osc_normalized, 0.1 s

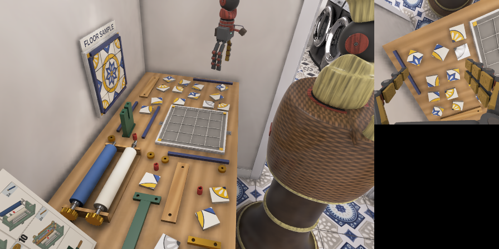R 481 -278 185, -1 1 -100, 18 98 1, 118. Base. Camera 283 794 646, 25 -75 -62, -94 -34 3

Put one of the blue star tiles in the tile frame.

[-0.002, -0.082, -0.116, 0.005, 0.002, -0.093, -0.19, 0.000, 0.000, 0.000]
